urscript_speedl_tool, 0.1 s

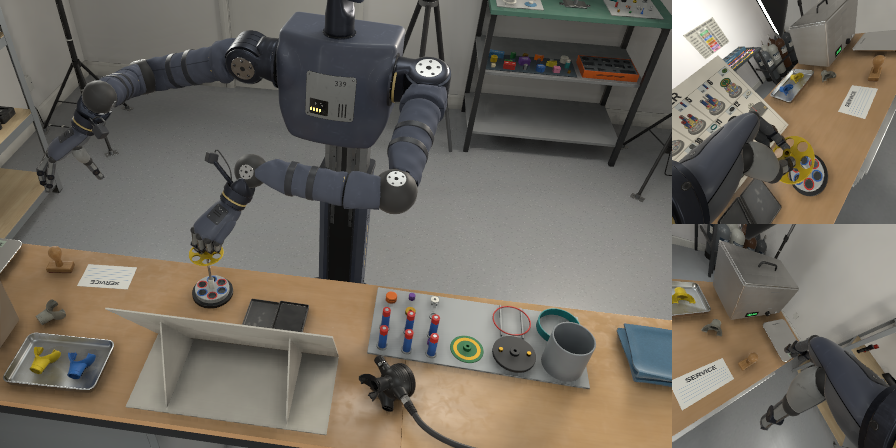R -598 878 1133, 0 100 0, -91 0 -42, 96, tips 15 -12 123, 21 106 124, 4 106 125, -13 107 122, -28 104 102. L -270 951 992, -18 97 14, 61 0 79, 2, tips 16 -35 124, 17 -59 125, 7 -45 63, -10 -43 56, -22 -42 51. Base. Camera 1112, 2 66 75, 100 -3 0

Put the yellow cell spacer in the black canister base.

speedl(in_tool([0.000, 0.000, 0.000, 0.00, 0.00, 0.00]), a=5) # right
rq_move(0) # right
set_thumb([0.000, 0.000, 0.000]) # right
set_index([0.000, 0.000, 0.000]) # right
set_middle([0.000, 0.000, 0.000]) # right
set_ring([0.000, 0.000, 0.000]) # right
set_little([0.000, 0.000, 0.000]) # right
speedl(in_tool([-0.005, -0.002, 0.023, 0.00, 0.00, 0.00]), a=5) # left
rq_move(255) # left
set_thumb([0.000, 0.000, 0.000]) # left
set_index([0.000, 0.000, 0.000]) # left
set_middle([0.000, 0.000, 0.000]) # left
set_ring([0.000, 0.000, 0.000]) # left
set_little([0.000, 0.000, 0.000]) # left
set_base([0.000, 0.000, 0.00])
